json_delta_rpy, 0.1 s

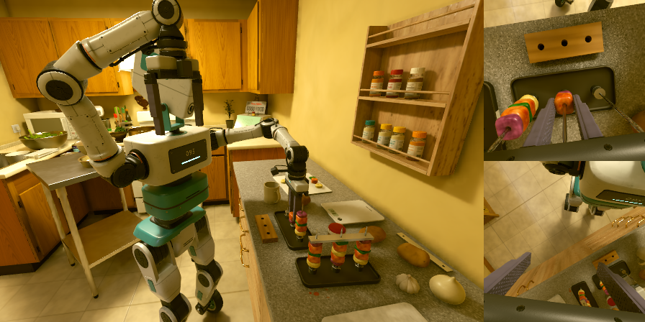R 323 -185 1383, 0 0 -100, 0 100 0, 128. L 538 156 982, 0 1 -100, -64 77 0, 34. Base. Camera 779 -590 1487, -51 79 -33, 84 54 -2

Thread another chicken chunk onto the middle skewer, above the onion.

{"left": {"grip": 0.36}}
